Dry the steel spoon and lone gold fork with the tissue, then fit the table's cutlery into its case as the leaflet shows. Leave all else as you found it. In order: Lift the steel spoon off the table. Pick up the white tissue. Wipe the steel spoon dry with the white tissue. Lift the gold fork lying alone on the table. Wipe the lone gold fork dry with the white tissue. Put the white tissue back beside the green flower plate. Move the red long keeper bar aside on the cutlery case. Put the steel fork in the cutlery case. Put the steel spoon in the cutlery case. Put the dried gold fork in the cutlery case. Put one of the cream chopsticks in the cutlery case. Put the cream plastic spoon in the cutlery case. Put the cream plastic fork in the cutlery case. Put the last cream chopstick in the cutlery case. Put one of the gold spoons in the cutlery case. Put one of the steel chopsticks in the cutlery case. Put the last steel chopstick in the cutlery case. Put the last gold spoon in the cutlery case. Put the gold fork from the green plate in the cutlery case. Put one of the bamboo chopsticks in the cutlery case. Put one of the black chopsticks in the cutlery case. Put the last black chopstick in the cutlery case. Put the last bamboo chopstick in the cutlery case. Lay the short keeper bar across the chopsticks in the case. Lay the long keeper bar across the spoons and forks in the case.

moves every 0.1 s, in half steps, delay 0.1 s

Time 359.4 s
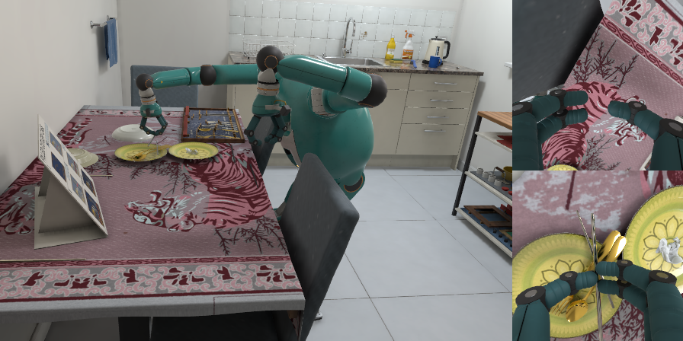C522 R402647704514599510599486497000t500491629i512506631m488507630e452590746 L513599542500600500421500438022t500520630i512482630m488482630e584558554

R535480628492462501500
R537482630492460499500
R537486630492460499500
R537490632494462500500
R537494632494462500500
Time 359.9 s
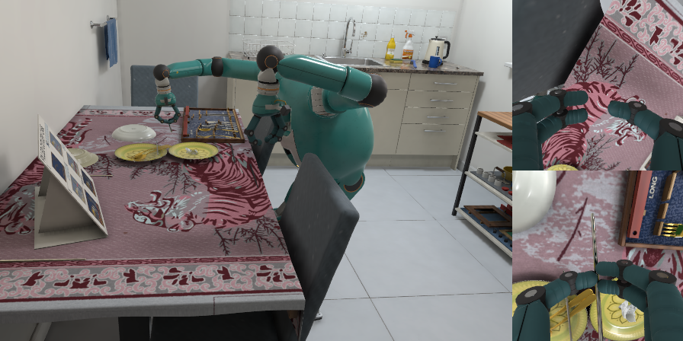C522 R411643737510599508594488531000t500491629i512506631m488507630e462585781 L513598542500600500421500438022t500520630i512482630m488482630e584558554

R537498634494460500500
R537498632494460500500
R537498632496460500500
R537498632496460500500
R537498634496460500500
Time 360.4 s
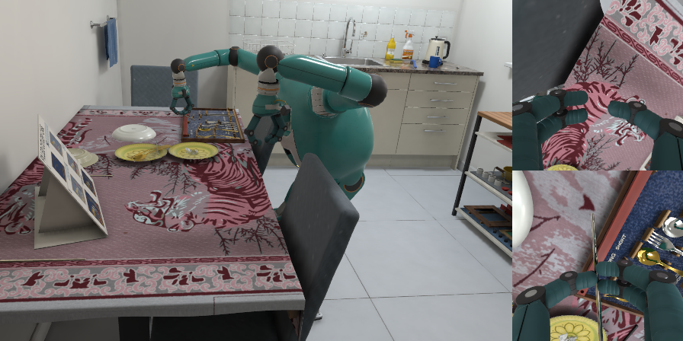C522 R421643772507600505577492563000t500491629i512506631m488507630e482574804 L513598542500600500421500438022t500520630i512482630m488482630e584558554

R539498634496460500500
R539500632496458502500
R539500632496458502500m500497498
R539500632498458502500
R537506632498458502500
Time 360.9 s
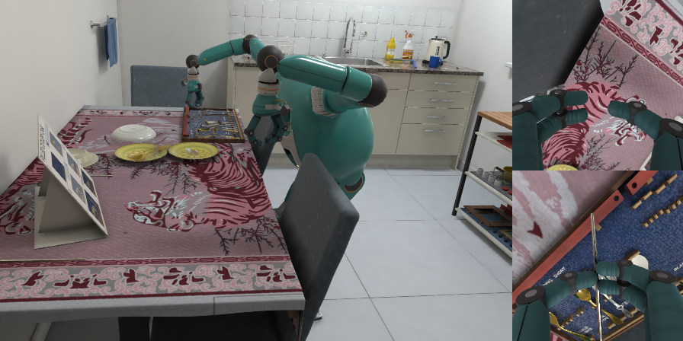C522 R432643811503600502546497589000t500491629i512506631m488507630e501559811 L513598542500600500421500438022t500520630i512482630m488482630e584558554

R539516632496458502500
R539528630498460500500
R538538626498462502500
R536548620498464502500
R533552612500466502500
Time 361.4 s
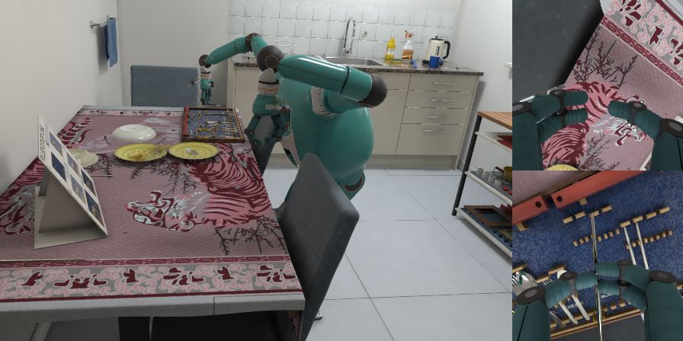C522 R441648842500600500515500599000t500491629i512506631m488507630e502560812 L513598542500600500421500438022t500520630i512482630m488482630e584558554

R530550594500470502500
R525540575500476502500
R517528551500482500500
R510516529500488500500
R505508514e494512494
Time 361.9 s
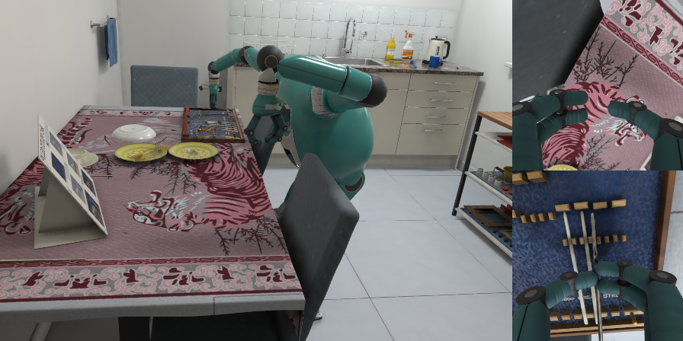C522 R448660865498600498489502599000t500491629i512506631m488507630e495578813 L513598542500600500421500438022t500520630i512482630m488482630e584558554

hold
hold
hold
hold
hold
R490502501500498504500
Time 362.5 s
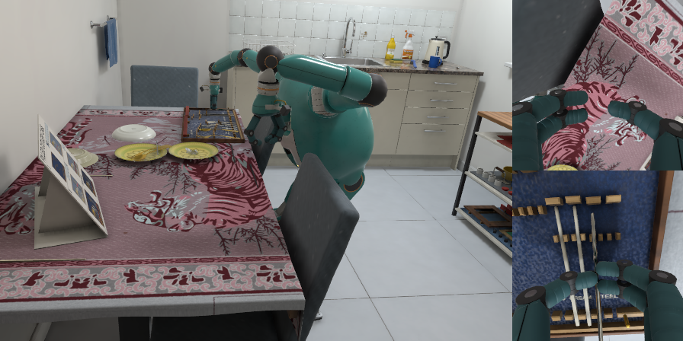C522 R448661866497600499488501599000t500491629i512506631m488507630e494578813 L513598542500600500421500438022t500520630i512482630m488482630e584558554

R480504503499498508500
R486514503498498506500
R496520500
R500520500
R502516500502500496500
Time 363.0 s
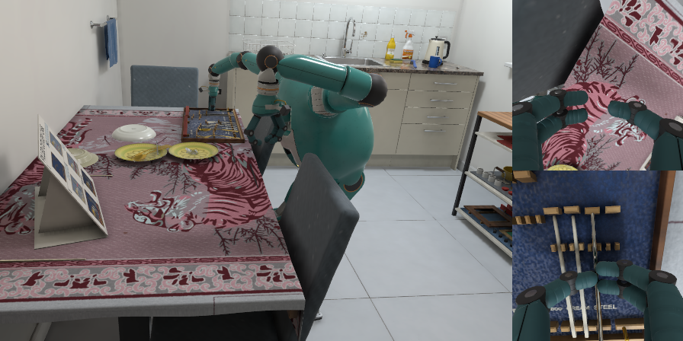C522 R445663867494600498487501599000t500491629i512506631m488507630e493582813 L513598542500600500421500438022t500520630i512482630m488482630e584558554

R500514500502500494500
R500510500502500494500
R500510500
R500504500t500502499i500499500
Rt500501500m500499500
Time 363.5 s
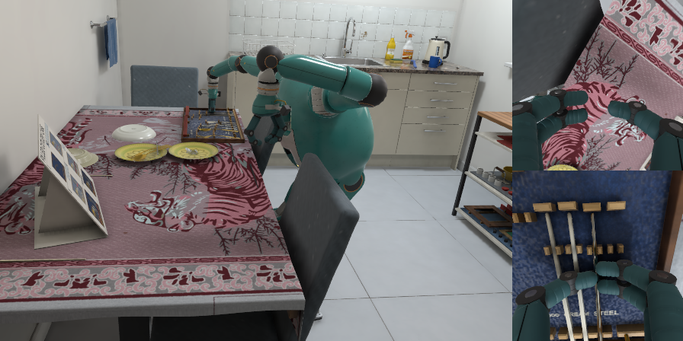C522 R446667867497600499487501599000t500491629i512506631m488507630e492586812 L513598542500600500421500438022t500520630i512482630m488482630e584558554

Rt500499500i500501500m500501500
Rt500498500i500502500m500502500
Rt500496500i500504500m500504500
Rt500495500i500505500m500505500
Rt500495500i500506500m500506500
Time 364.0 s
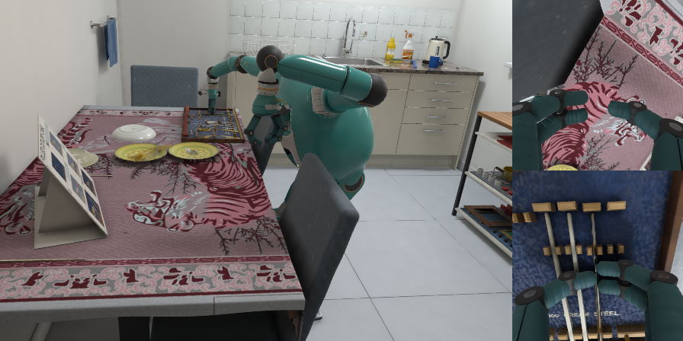C522 R446667867497600499487501599002t500489629i512508631m488508630e492586812 L513598542500600500421500438022t500520630i512482630m488482630e584558554

Rt500495500
Rt500496500
Rt500496501
hold
R500498500
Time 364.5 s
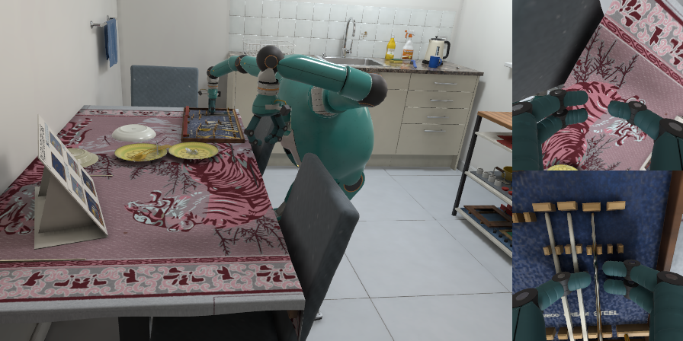C522 R446666867497600499487501599013t500484629i512514631m488514630e492586812 L513598542500600500421500438022t500520630i512482630m488482630e584558554

R500494500
Rt500499501
Rt500502500
Rt500503500
hold
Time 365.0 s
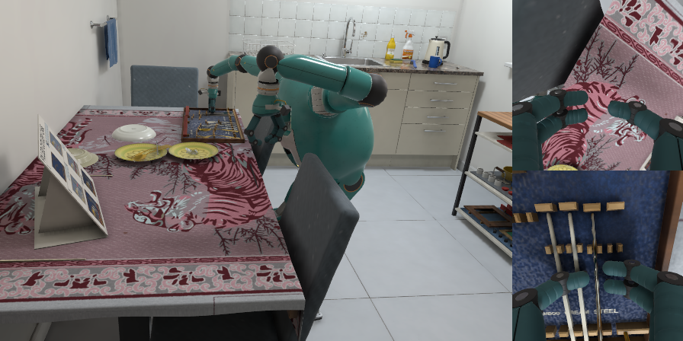C522 R446666867497600499487501599014t500483630i512514631m488514630e492585812 L513598542500600500421500438022t500520630i512482630m488482630e584558554

R500496500
R500476500
R498454494
R490450469500492500500
R484458441498484502500
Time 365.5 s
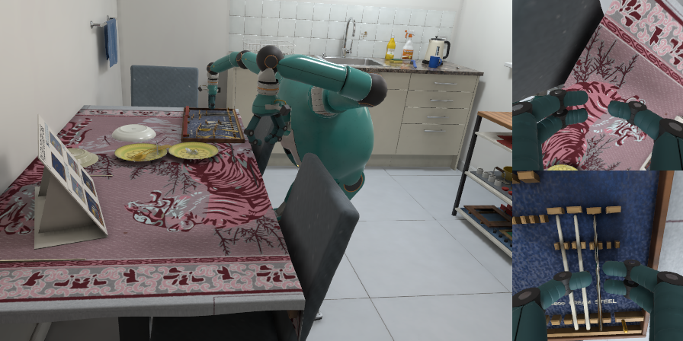C522 R445658864498600499485501599012t500485630i512514631m488514630e494576812 L513598542500600500421500438022t500520630i512482630m488482630e584558554

R479462423498478502500
R476462403500474502500
R470464384500470502500
R469468372498466502500
R469476368498464502500
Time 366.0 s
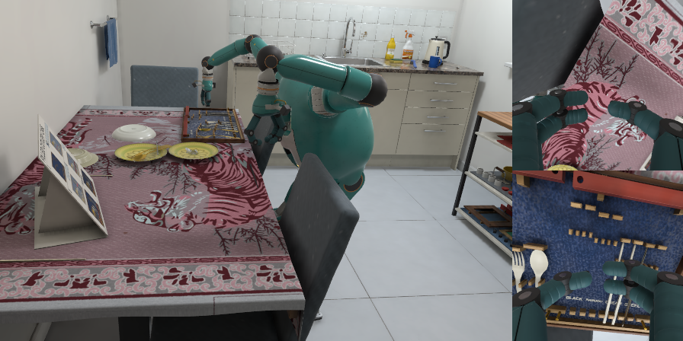C522 R439649837496600498460500592012t500485630i512514631m488514630e504559813 L513598542500600500421500438022t500520630i512482630m488482630e584558554

R469484368498464504500
R469490366498464504500
R469496368500464502500
R469502366500464502500
R469502366498464502500
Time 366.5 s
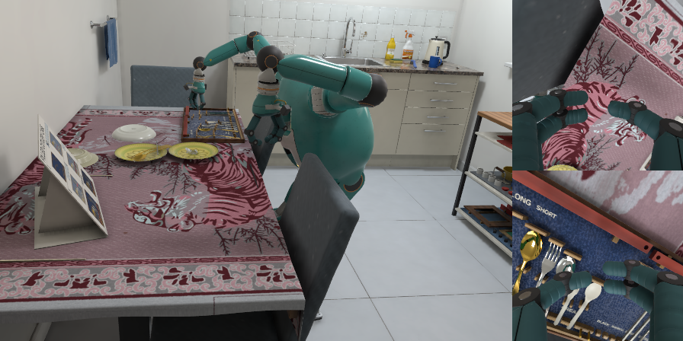C522 R432646805494600498435497576012t500485630i512514631m488514630e504557812 L513598542500600500421500438022t500520630i512482630m488482630e584558554

R469502368498464502500
R469502366500464504500
R469500366500466504500
R471500368500466504500e436542470
R471502368500464504500
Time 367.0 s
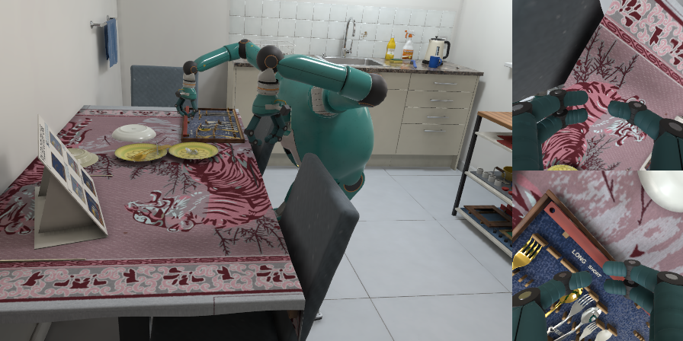C522 R423646766492600496412494547012t500485630i512514631m488514630e488569807 L513598542500600500421500438022t500520630i512482630m488482630e584558554

R471500368502464504500
R471502368502466504500
R471506368500466504500
R471508368500464504500
R471514368502464504500
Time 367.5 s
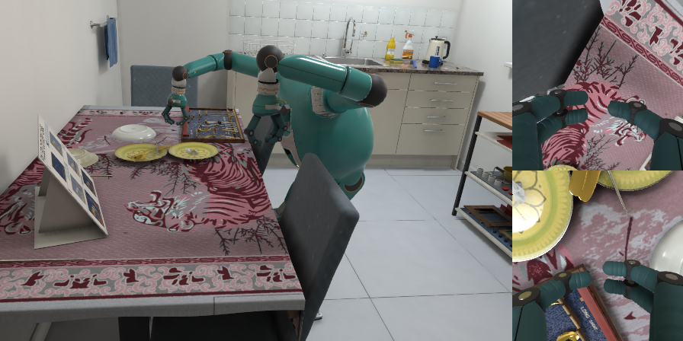C522 R416647734490599495402491519012t500485630i512514631m488514630e472579795 L513598542500600500421500438022t500520630i512482630m488482630e584558554

R471518370502466504500
R473524371502466504500e445530395
R474526377502468504500
R479524395502472504500
R485520419502478504500
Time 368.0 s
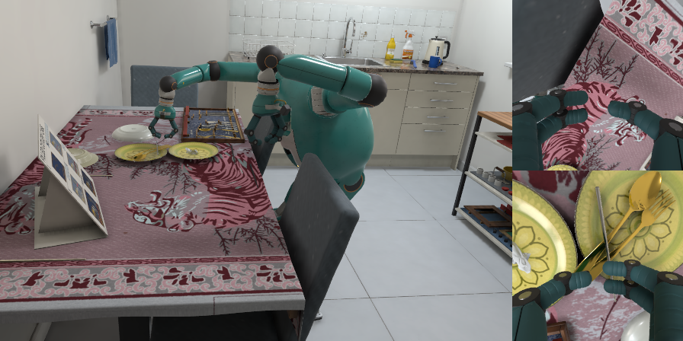C522 R407652698489599494402488485012t500485630i512514631m488514630e455590764 L513599542500600500421500438022t500520630i512482630m488482630e584558554

R488512447500484504500
R492506468
R497504486500496502500
hold
hold
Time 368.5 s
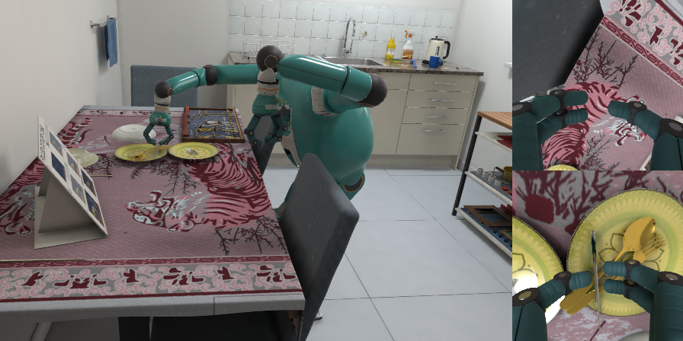C522 R406654690487599494404486477012t500485630i512514631m488514630e453592756 L513598542500600500421500438022t500520630i512482630m488482630e584558554

hold
R497508514
R496518524
R495522520
R497520508
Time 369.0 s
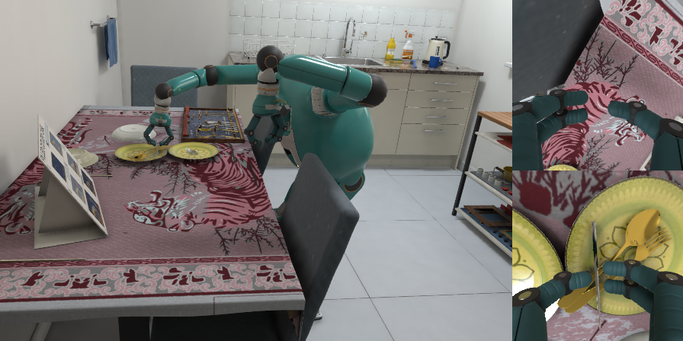C522 R405657693487599494404486477012t500485630i512514631m488514630e454593758 L513598542500600500421500438022t500520630i512482630m488482630e584558554

R498514502
hold
hold
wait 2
R500504498
R500506498
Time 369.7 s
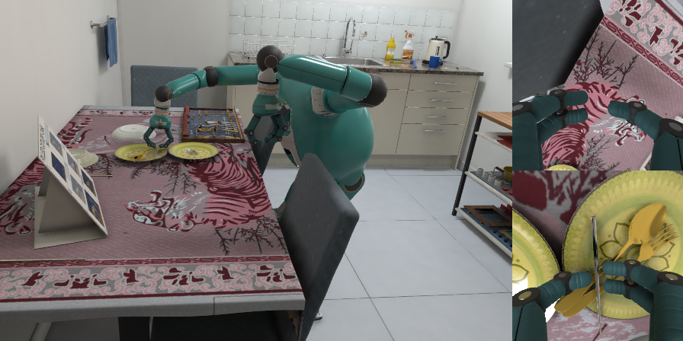C522 R404659693487599494404486477012t500485630i512514631m488514630e454594758 L513598542500600500421500438022t500520630i512482630m488482630e584558554

R500508500
R498508500
R498508500
R500506500
R500504500
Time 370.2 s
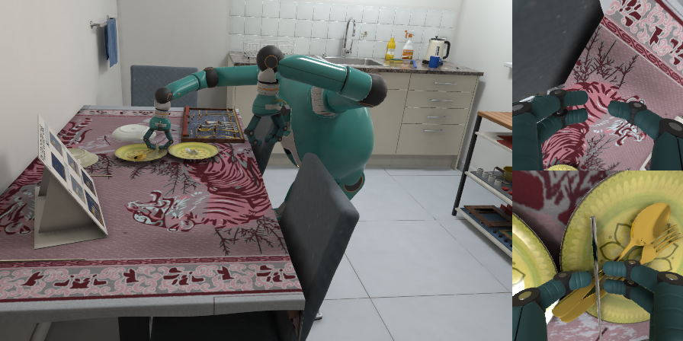C522 R404661693487599494404486477012t500485630i512514631m488514630e454595758 L513598542500600500421500438022t500520630i512482630m488482630e584558554

hold
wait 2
R500500500
R500502500t500504500i500495500m500496501
R500502500502498500500t500505500
Ri500495500m500495500
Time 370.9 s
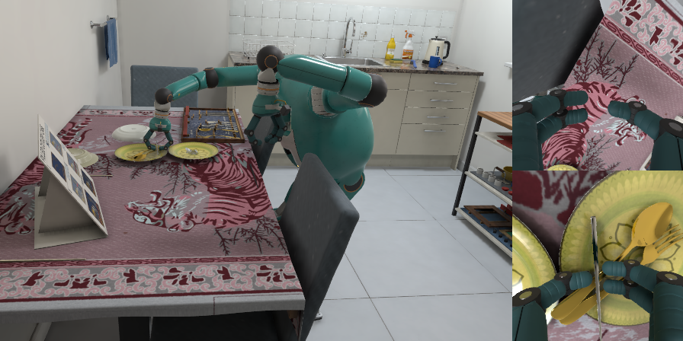C522 R404662693487599494404486477007t500487630i512511631m488512631e454595758 L513598542500600500421500438022t500520630i512482630m488482630e584558554

R500498500500500500500t500504500i500494500m500494500
Rt500504500i500494500m500494500
R500500500t500504500m500495500
Rt500500499i500499499m500499499
Rt500502497i500498497m500498498
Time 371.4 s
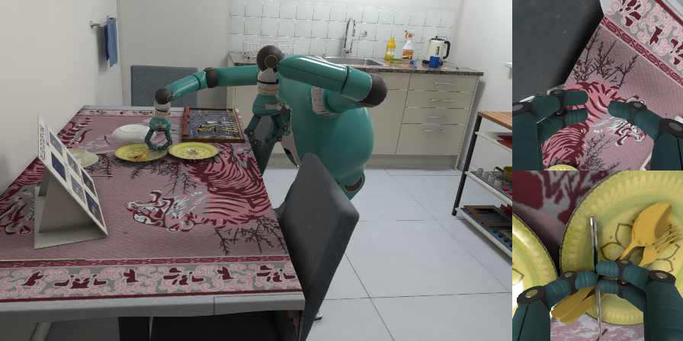C522 R404661693487599494404486477000t500491631i512506632m488507632e454595758 L513598542500600500421500438022t500520630i512482630m488482630e584558554

Ri500497497
R500498500t500504498i500496498m500497499
R500492500
R500486500
R498480498
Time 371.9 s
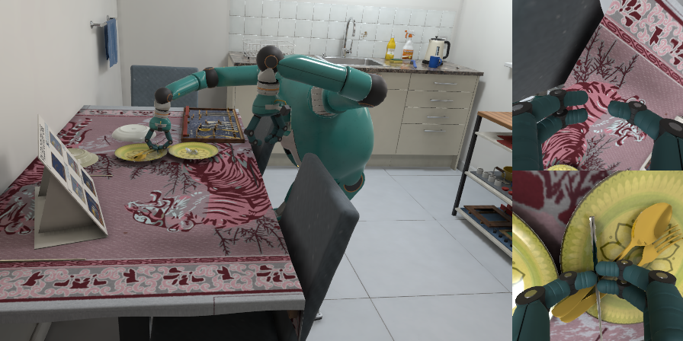C522 R404660693487599494404486477000t500490630i512506631m488506631e454594758 L513598542500600500421500438022t500520630i512482630m488482630e584558554

R498470498
R500462500
R500456500
R500456500
R500472500
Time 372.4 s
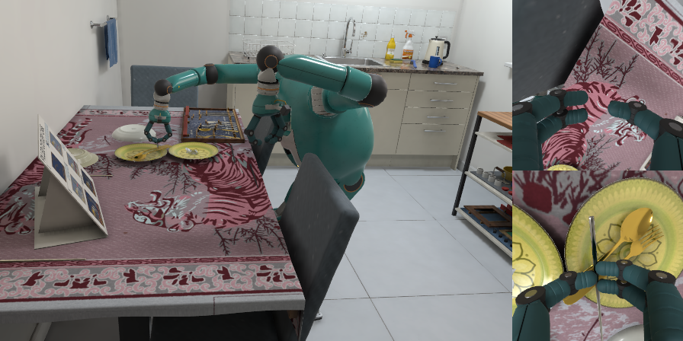C522 R404650693487599494404486477000t500491630i512506631m488507631e453590758 L513598542500600500421500438022t500520630i512482630m488482630e584558554

hold
hold
hold
R505496516498512500500
R510492537498530498500
R519488569496552496500
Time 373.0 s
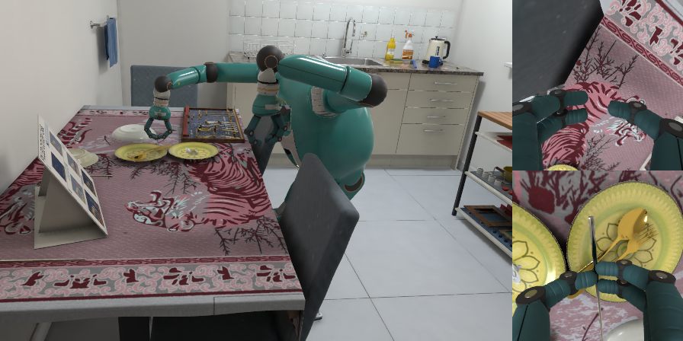C522 R405648695487599494402486483000t500491630i512506631m488507631e454589762 L513599542500600500421500438022t500520630i512482630m488482630e584558554

R526482594492570495500
R531480610489582493500
R534480614489586493500
R534484614491588493500
R534486614491588493500e558462582
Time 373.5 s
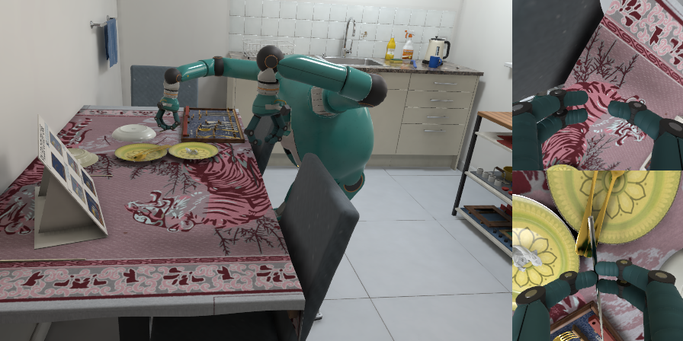C522 R413644722488599495414492550000t500491630i512506631m488507631e465583787 L513598542500600500421500438022t500520630i512482630m488482630e584558554

R533490612491588493500e563460576
R533494612493586492500e565456568
R531496612493586492500
R534498614493586492500
R534498614494586494500
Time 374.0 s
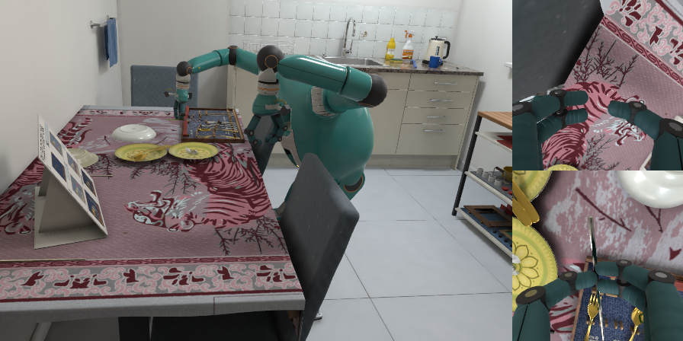C522 R422642752491600496477502597000t500491630i512506631m488507631e484571805 L513599542500600500421500438022t500520630i512482630m488482630e584558554

R534498614496586494500
R533498612496586494500
R534498614496588494500
R534500614496588494500
R534500614496586496500
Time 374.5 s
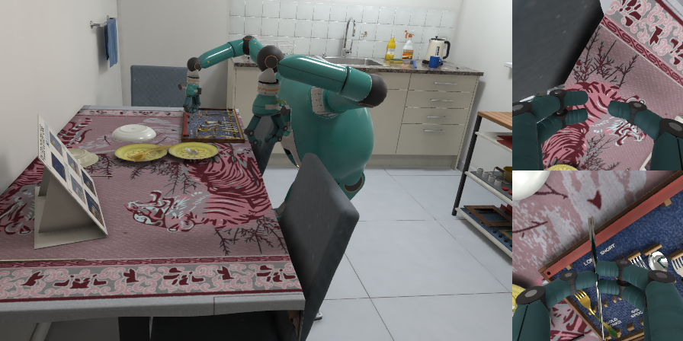C522 R431642782494600497555506583000t500491630i512506631m488507631e501559812 L513598542500600500421500438022t500520630i512482630m488482630e584558554

R536498614498586496500
R536498614498586496500
R534498614498586496500e530482504
R534500614500586496500
R533502612500588496500
